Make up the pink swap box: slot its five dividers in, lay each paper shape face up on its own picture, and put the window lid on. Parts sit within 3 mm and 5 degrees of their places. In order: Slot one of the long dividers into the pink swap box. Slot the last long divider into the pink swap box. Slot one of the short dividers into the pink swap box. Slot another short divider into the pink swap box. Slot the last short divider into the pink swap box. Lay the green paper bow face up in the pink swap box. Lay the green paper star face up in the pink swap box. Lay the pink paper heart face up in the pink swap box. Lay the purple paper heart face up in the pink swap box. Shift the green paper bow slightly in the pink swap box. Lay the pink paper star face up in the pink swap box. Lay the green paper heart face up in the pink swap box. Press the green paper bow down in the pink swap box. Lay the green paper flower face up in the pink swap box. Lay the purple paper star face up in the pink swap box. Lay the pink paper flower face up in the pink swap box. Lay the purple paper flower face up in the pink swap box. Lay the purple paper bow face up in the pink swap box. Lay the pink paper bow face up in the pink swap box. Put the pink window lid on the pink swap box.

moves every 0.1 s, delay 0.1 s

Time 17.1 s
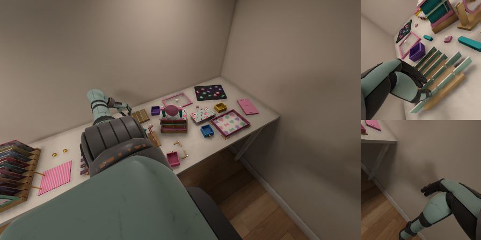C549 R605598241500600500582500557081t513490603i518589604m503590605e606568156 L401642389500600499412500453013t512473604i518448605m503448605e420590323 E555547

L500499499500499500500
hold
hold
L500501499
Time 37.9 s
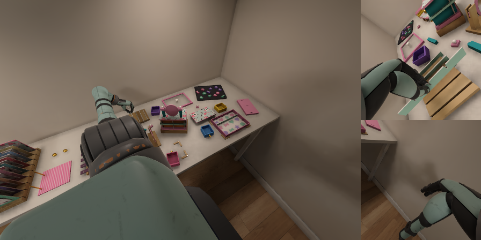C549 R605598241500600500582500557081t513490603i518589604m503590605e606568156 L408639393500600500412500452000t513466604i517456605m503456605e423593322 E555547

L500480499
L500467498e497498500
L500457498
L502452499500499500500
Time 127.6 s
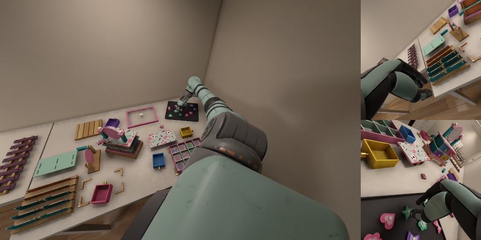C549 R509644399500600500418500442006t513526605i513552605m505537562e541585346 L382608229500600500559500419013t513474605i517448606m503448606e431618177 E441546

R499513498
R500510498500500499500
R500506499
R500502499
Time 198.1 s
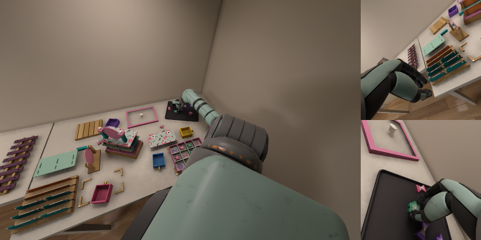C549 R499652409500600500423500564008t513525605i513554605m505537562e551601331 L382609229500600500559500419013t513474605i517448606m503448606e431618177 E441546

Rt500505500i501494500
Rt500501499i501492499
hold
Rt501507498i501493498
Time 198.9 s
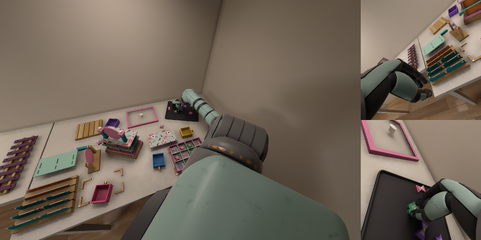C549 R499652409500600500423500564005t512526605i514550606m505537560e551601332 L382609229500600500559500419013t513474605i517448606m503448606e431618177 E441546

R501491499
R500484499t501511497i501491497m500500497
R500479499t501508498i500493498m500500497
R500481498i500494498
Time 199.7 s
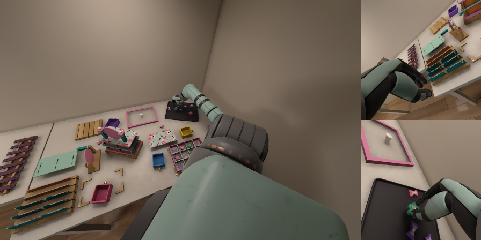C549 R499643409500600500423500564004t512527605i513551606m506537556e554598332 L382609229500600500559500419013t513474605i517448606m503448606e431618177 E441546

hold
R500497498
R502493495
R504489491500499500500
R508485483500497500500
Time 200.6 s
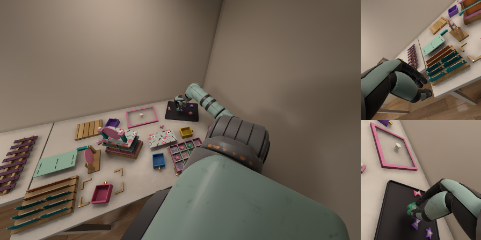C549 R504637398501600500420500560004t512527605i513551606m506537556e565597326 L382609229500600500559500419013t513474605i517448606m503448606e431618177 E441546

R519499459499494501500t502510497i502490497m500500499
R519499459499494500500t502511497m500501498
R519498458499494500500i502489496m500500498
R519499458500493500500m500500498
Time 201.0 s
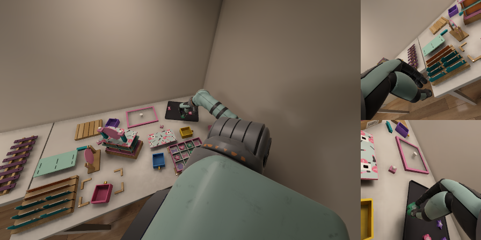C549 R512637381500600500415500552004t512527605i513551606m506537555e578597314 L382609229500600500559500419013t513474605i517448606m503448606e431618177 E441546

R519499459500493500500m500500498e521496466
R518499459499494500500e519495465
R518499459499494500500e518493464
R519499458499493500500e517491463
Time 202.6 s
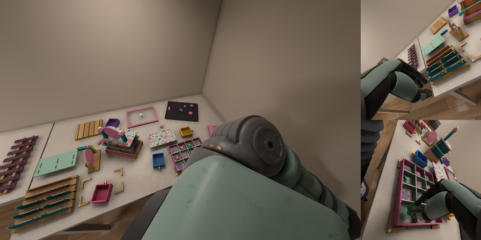C549 R540644320500600500402500522004t512527605i513550606m506537553e592586253 L382609229500600500559500419013t513474605i517448606m503448606e431618178 E441546

R500511500
hold
hold
hold
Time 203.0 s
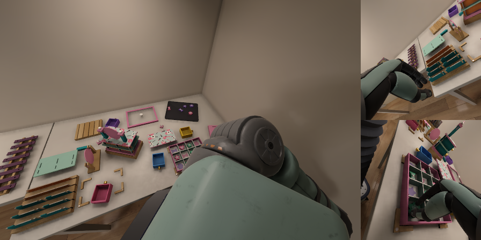C549 R540649319500600500402500522004t512527605i513550606m506537553e591589252 L382608229500600500559500419013t513474605i517448606m503448606e431618177 E441546

R500499500
hold
R499501500
R499502500
R499503501
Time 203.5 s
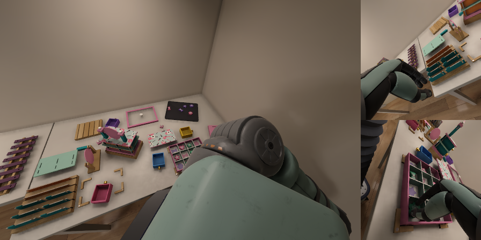C549 R540650319500600500402500522004t512527605i513550606m506537553e590589253 L382609229500600500559500419013t513474605i517448606m503448606e431618178 E441546

R500503501501500500500i501490497
Rt502509497i501493497m500500502
Rt501503499i500498499m500499503
R500499500t501499499i500502499m500499507
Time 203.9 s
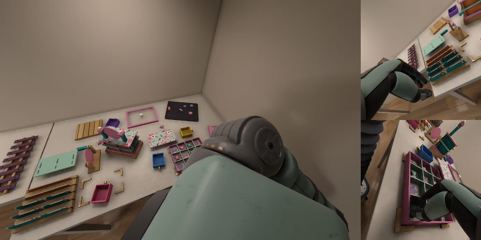C549 R540651320500600500402500522004t512527605i513551606m506537554e590590253 L382609229500600500559500419013t513474605i517448606m503448606e431618178 E441546

Rt501498500i500503500m500500505
R499499500t501498499m500500503
R499498500i499503500m500500502
R499495500
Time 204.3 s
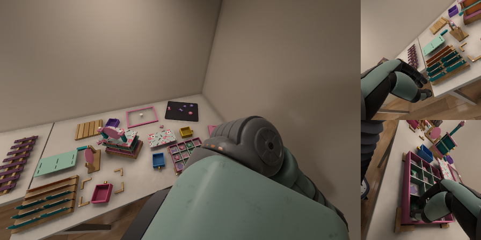C549 R540651320500600500402500522006t513525604i513551605m506536559e590590253 L382608229500600500559500419013t513474605i517448606m503448606e431618178 E441546

R499489500i499503500m499500502
R500481500i500501500m499500502
R500475502500501500500t500501500i500499500
R497474512500504501500t500503500i501497500e507494511
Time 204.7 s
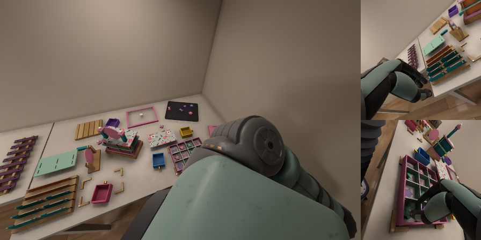C549 R540644320500600500403500523007t513525604i513554605m505536562e593586254 L382609229500600500559500419013t513474605i517448606m503448606e431618178 E441546

R494477524500507500500t500500501i500499500
R491484536500511500500t500502500i500498500
R489491545500515500500t500506498i500494498m500500498
R488496550500517500500t499500500i500501500m500501500e493521539
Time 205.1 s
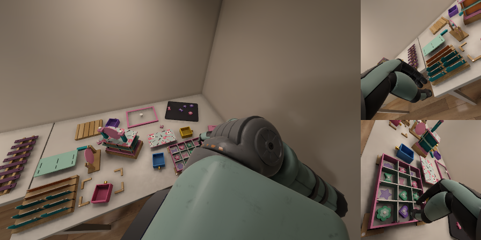C549 R536637335500600500408500538003t513528604i513551605m505536562e595588267 L382609229500600500559500419013t513474605i517448606m503448606e431618178 E441546

R487498551501517500500i500502501m500500501
R488499551501517500500t500497501
R488499551501517500500
R488499551501517500500t500499500
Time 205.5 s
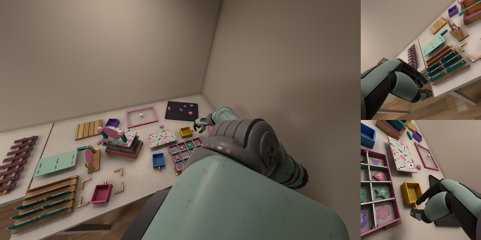C549 R532637355500600499418500558005t513527604i513553606m505536562e592595280 L382609229500600500559500419013t513474605i517448606m503448606e431618177 E441546

R488499550501517500500e477517538
R487499550501518500500e474516537
R487499550501518500500e473513538
R488499550501517499500e471510538
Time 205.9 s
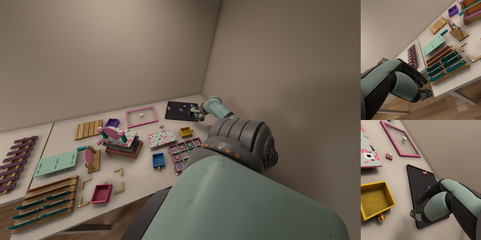C549 R525637380499600499439500579006t513526604i513553606m505536563e580602302 L382608229500600500559500419013t513474605i517448606m503448606e431618177 E441546

R488499551501517499500e468507538
R488498550501517499500e466504537
R488499550501517499500
R488500550501517500500
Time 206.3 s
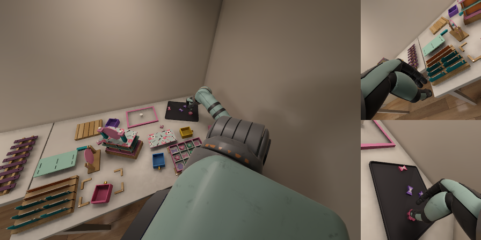C549 R521637400500600499458501591006t513526604i513553606m505536563e569604315 L382609229500600500559500419013t513474605i517448606m503448606e431618177 E441546

R488501548501516500500
R490507540501514499500
R492513530501511499500
R496512517501506499500
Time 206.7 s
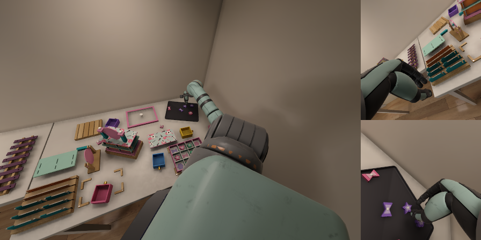C549 R516639420500600499480501598006t513526604i513553606m505536563e553601330 L382609229500600500559500419013t513474605i517448606m503448606e432618177 E441546

R499510506
R500505500501501500500
hold
hold
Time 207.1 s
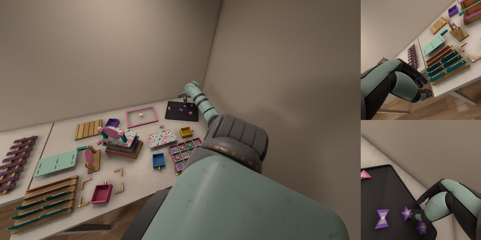C549 R516643424500600500484500599006t513526604i513553606m505536563e548601333 L383608229500600500559500419013t513474605i517448606m503448606e431618177 E441546

hold
R500505499
R500512499
R500514499
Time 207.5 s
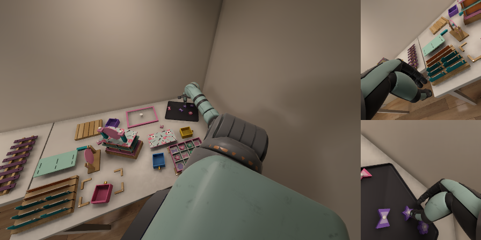C549 R516646424500600500484500599006t513526604i513553606m505536563e548601333 L382609229500600500559500419013t513474605i517448606m503448606e431618177 E441546

R501513498
R500510498
R500506499
R500502499
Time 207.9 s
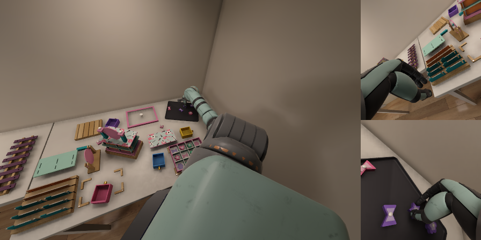C549 R515652424500600500484500599006t513526604i513553606m505536563e546602332 L382608229500600500559500419013t513474605i517448606m503448606e431618177 E441546

hold
hold
Ri500496500
Ri500494500
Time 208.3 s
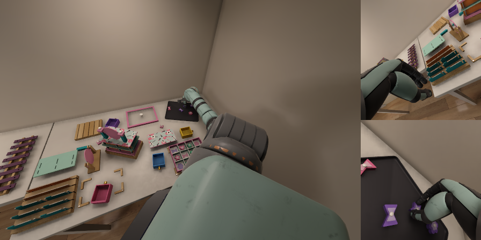C549 R515652424500600500484500599006t513526604i513553606m505536563e546602332 L382609229500600500559500419013t513474605i517448606m503448606e431618177 E441546

Ri500498499
Rt501506499i501496498m500500499
Rt501509498i501495498m500500497
hold
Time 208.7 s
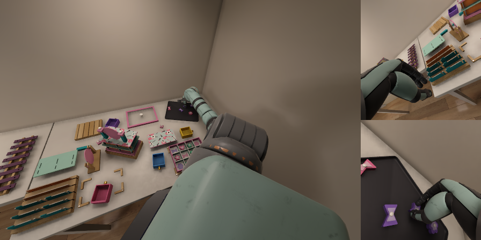C549 R515652424500600500484500599001t513528604i514548605m505536562e546602332 L382609229500600500559500419013t513474605i517448606m503448606e431618177 E441546

Ri500495498m500500497
Ri501495498m500500497
Ri501495498
R501498499m500500497
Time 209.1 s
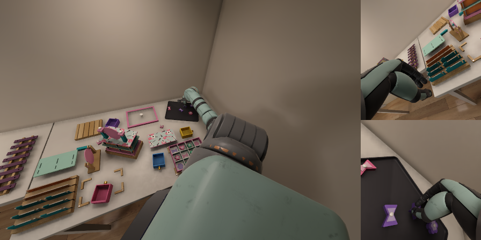C549 R515652424500600500484500599000t513530604i514547604m505537558e546602332 L382609229500600500559500419013t513474605i517448606m503448606e432618177 E441546

R501495499
R500491499t500503499i500497499m500500497
R500483499t500501500i500499500
R500478499t499500500i499500500m500501500
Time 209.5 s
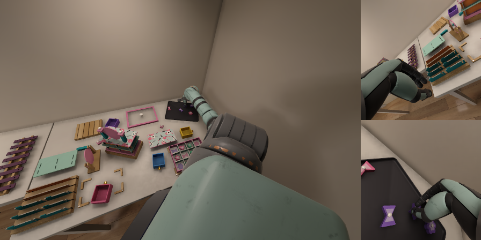C549 R515648424500600500484500599000t513530604i514546604m505537555e547602332 L382608229500600500559500419013t513474605i517448606m503448606e431618177 E441546

R501481498m500500501
R501487498m500500502
R500493499t500501500i500499500
hold
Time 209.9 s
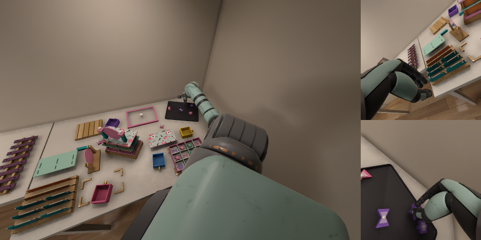C549 R516643424500600500484500599000t513530604i514547604m505537556e548601333 L382608229500600500559500419013t513474605i517448606m503448606e431618177 E441546

Rt500500501i500502501m500500506
Rt500502501i500499501
Rt500503501i500498501
Rt500505500i500496500
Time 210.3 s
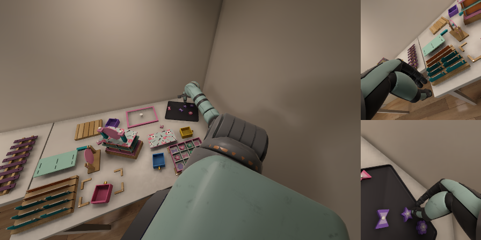C549 R515643424500600500484500599000t513532605i514546606m505537562e548601333 L382608229500600500559500419013t513474605i517448606m503448606e431618177 E441546

Ri500496500
R500499499t500501499i500499499
R501502499t500498500i500502500
R501505498500499500500t500494500i499506500
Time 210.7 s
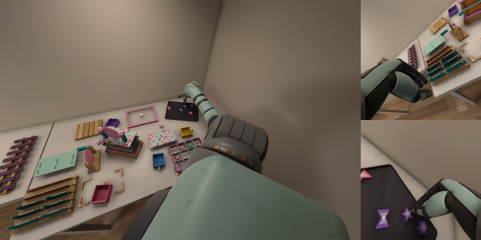C549 R515644424500600500484500599000t513534605i514544605m505537562e548601333 L382608229500600500559500419013t513474605i517448606m503448606e431618177 E441546

R501508498t500493500i499508500
R501510498500499500500t500494500
R501509498
R501508499
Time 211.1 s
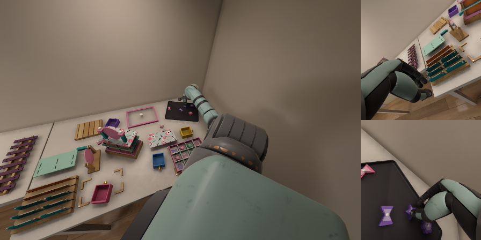C549 R516649423500600500483500598005t513526605i513552605m505537562e547602332 L382608229500600500559500419013t513474605i517448606m503448606e431618177 E441546

R501507499
R501506499
R500502499
hold
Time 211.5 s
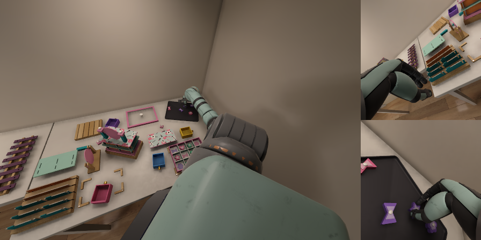C549 R516652424500600500483500598006t513526605i513552605m505537562e547602332 L382608229500600500559500419013t513474605i517448606m503448606e431618177 E441546

Rt500502500i500499500
Rt500506500i500495500
hold
Rt500501500i500499500
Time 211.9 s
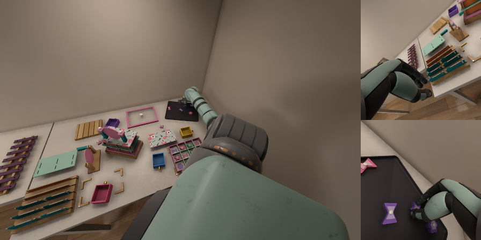C549 R516652424500600500483500598003t513528605i513551606m505537562e546602332 L382608229500600500559500419013t513474605i517448606m503448606e431618177 E441546

Rt501506498i501494498m500500499
Rt501510497i502490497m500500497
hold
Rm500500497
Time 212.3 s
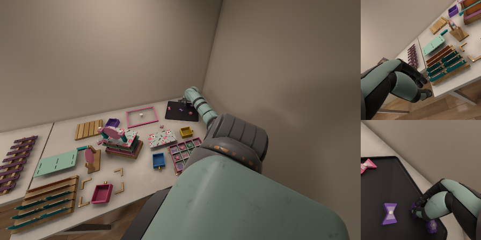C549 R516652424500600500483500598000t513532604i514547605m505537561e546602332 L382609229500600500559500419013t513474605i517448606m503448606e432618177 E441546

Rm500500497
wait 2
R500495498m500500497
R501491498
R501484499t500505498i500496498
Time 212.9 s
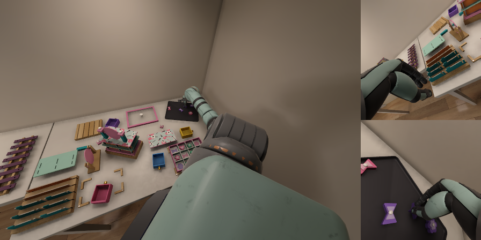C549 R516651423500600500483500598000t513532604i514547605m505537556e547602332 L382609229500600500559500419013t513474605i517448606m503448606e432618177 E441546

R500478499t500503499i500497499
R500480499m500500501
R500487499
R500493499m500500502
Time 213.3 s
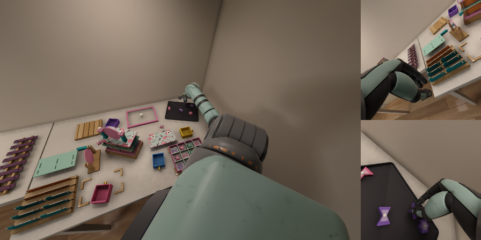C549 R516644423500600500483500598000t513532604i514547605m505537555e548601333 L382608229500600500559500419013t513474605i517448606m503448606e431618177 E441546

hold
hold
R501493495500498500500
R501488490501495500500
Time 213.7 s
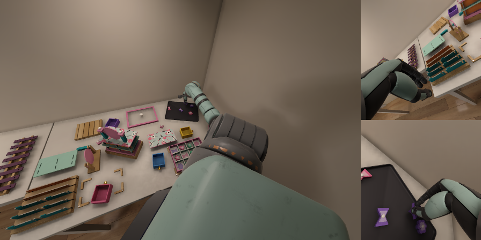C549 R516643423500600500483500598000t513532604i514547605m505537557e549601333 L382608229500600500559500419013t513474605i517448606m503448606e431618177 E441546

R503485482501492500500
R504484475500489500500
R504489467499486501500
R505495461499484501500t500505498i501495498
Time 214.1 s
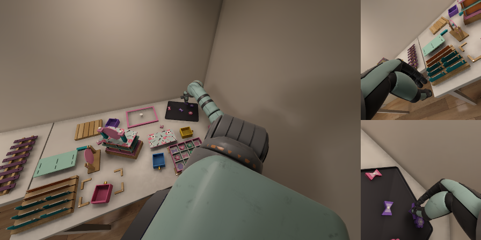C549 R517637415500600501469499595000t513532604i514547605m505537557e559602326 L382608229500600500559500419013t513474605i517448606m503448606e431618177 E441546

R506497459500482500500t500506498m500500499
R506499458500481500500t500507498i501494498m500500498
R506499458499481500500t500508498i501493498
R506498458499481500500m500500498
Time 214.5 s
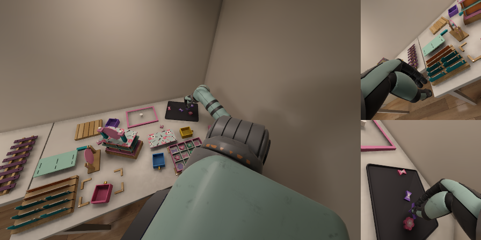C549 R519637399500600501447499585000t513532604i514547605m505537556e569603317 L382608229500600500559500419013t513474605i517448606m503448606e431618177 E441546

R506498458499481501500m500500498e522497475
R505499458499481501500i501493497
R505499458499482500500
R506498458499482500500
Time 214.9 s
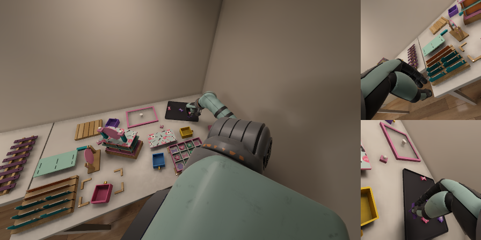C549 R521637379500600501423500564000t513532605i514547605m505537554e581600304 L382609229500600500559500419013t513474605i517448606m503448606e431618177 E441546

R506499457499481501500
R505499458499481501500
R506499458499481500500e514492477
R506499458500481500500
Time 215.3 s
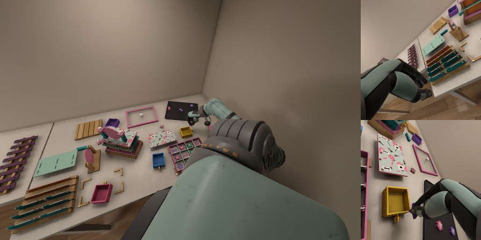C549 R524637361500600500408500540000t513532605i514547605m505537553e588596293 L382608229500600500559500419013t513474605i517448606m503448606e431618177 E441546

R505499458500481500500
R505499458499481500500
R506499458499482500500
R506499459499482500500e509490479
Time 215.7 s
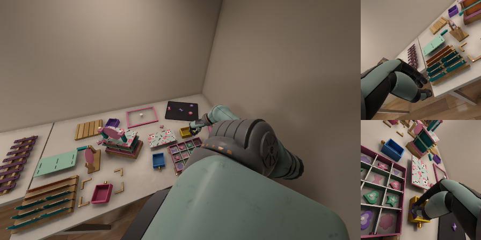C549 R526637345500600501401500516000t513532605i514547605m505537553e592593286 L382609229500600500559500419013t513474605i517448606m503448606e431618177 E441546

R505499458499481500500e507491480
R504499459499481500500e507489481
R505501462499483500500e506489483
R505504466499485500500e504492484
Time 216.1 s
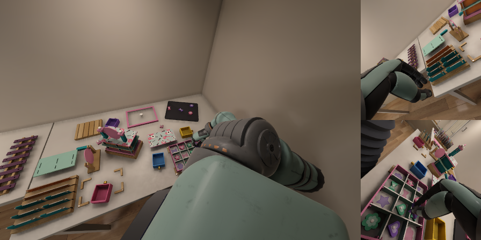C549 R528637327500600501401500488000t513532605i514547605m505537553e596588276 L382608229500600500559500419013t513474605i517448606m503448606e431618177 E441546

R503511474499488500500e500499487
R502517482499491500500e496505489
R501520490
R500519496500498500500
